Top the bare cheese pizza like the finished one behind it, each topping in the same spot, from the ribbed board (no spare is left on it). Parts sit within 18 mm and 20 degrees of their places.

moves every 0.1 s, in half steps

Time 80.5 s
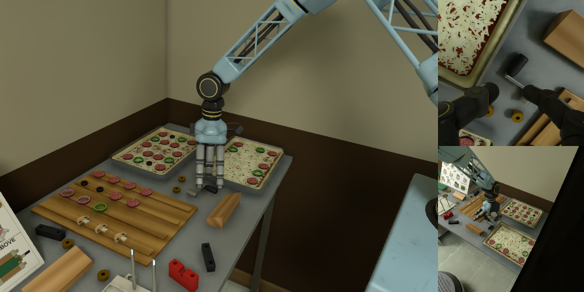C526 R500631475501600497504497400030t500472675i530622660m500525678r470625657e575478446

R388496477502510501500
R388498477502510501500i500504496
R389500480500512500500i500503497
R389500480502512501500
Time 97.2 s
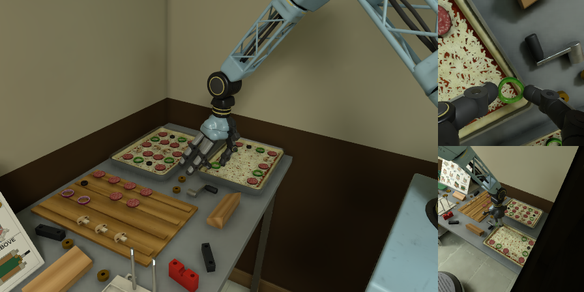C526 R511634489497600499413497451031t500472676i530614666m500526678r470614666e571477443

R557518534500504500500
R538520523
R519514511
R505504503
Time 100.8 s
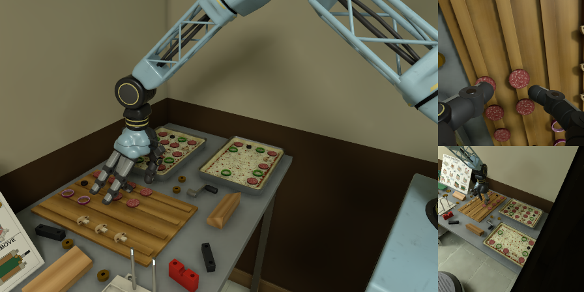C526 R450630445499600498435498424045t500465676i530622659m500533678r470622659e534483423

R408506436502486501500
R408510436499486502500
R410514437499486502500e447548475
R417518441502488501500e448550474
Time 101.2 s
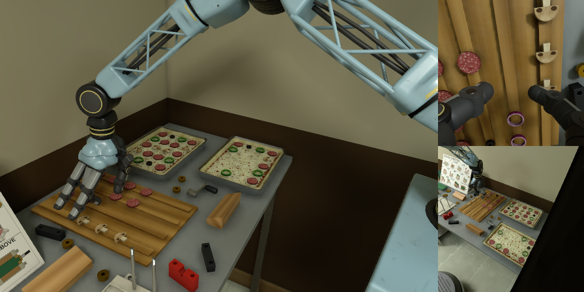C526 R431632431499600498443498418045t500465676i530622659m500533678r470622659e522492417

R427520447502488501500e452546471
R446524461500490500500
R465524477499494502500
R485518491
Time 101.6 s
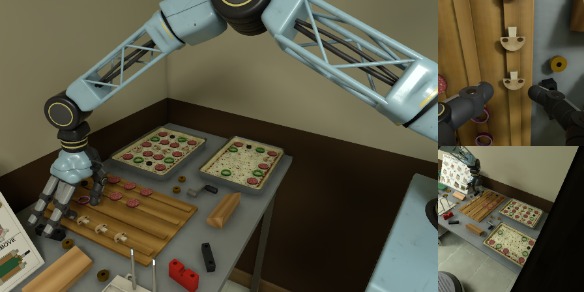C526 R419636423500600498448498414045t500465676i530622659m500533678r470622659e514501412

R496506495
hold
hold
hold
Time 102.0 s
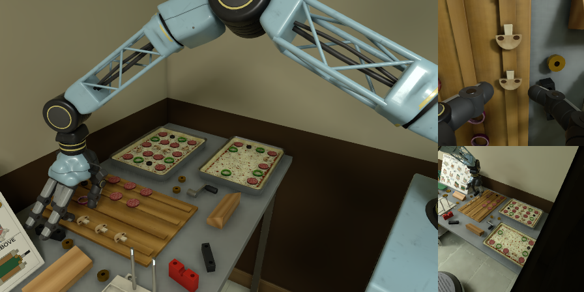C526 R419637422499600498449498414045t500465676i530622659m500533678r470622659e513502412

hold
R503520499
R503538499500498500500t500502500i500503497m500498500r500503497
R502542501t500503499i500502498m500496499r500502498
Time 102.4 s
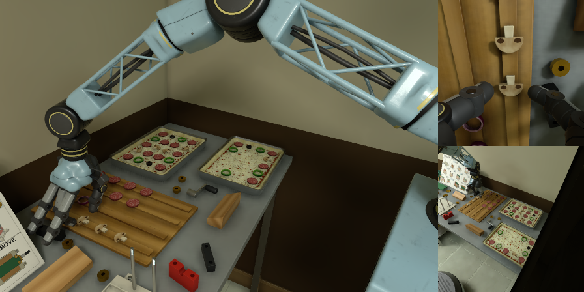C526 R419642422499600498449498414043t500466676i530622660m500532678r470622660e512504412

R501526503t500501500i500503497m500499500r500503497
R502512501502500501500r500505496
R502504501i500503497
Rr500503497
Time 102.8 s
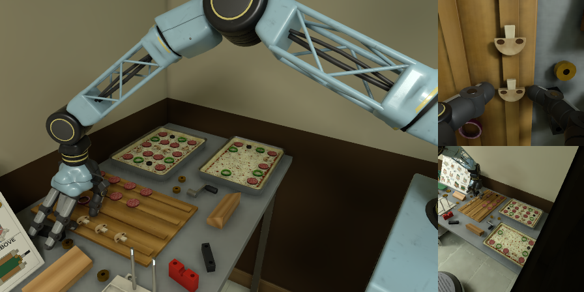C526 R419645422499600498449498414042t500466676i530621661m500531678r470624657e512506412

Rt500501500i500504496m500499500
Rt500505500m500495500
hold
Rt500505500m500495500
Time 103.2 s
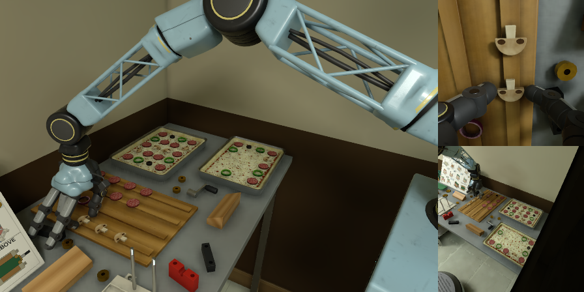C526 R419645423499600499449498414035t500469676i530620661m500528678r470625657e512506412

Rt500505500m500495500
Rt500501499i500504496m500498499r500499501
Rt500502499i500502499m500496498r500495505
Rt500503499i500499500m500494498r500493506
Ri500499501m500495499r500493506
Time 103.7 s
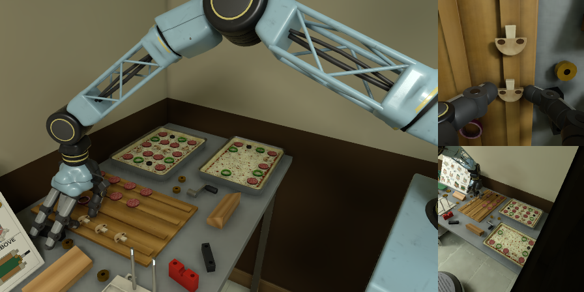C526 R419645423499600499449498414032t500471676i530619662m500525677r470620661e512506412

Ri500495504r500495504
Ri500494505r500496503
R500498500i500497502
R500486500m500497500r500497502
